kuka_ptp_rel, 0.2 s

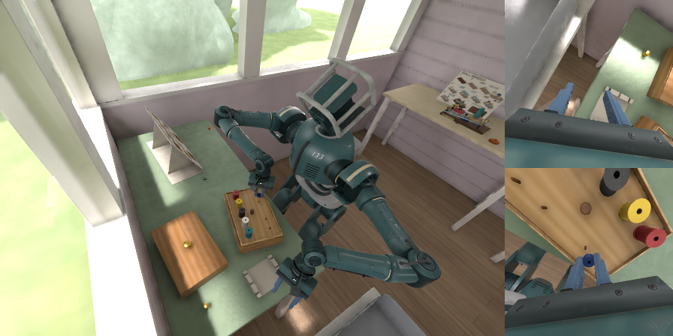R joints 100 25 -102 129 -88 79 55, 292 -52 106, 0 -1 -100, 73 -68 1, 19. L joints 89 75 -85 115 -108 81 58, 468 370 159, 37 11 -92, 30 -95 1, 56. Torso joints 376. Base. Camera 723 484 949, -41 -58 -70, -86 51 8

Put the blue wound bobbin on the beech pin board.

R: PTP_REL {A1 -0.05, A2 -0.92, A3 0.22, A4 -0.22, A5 0.10, A6 0.06, A7 0.71}
R: GRIP(0.0)
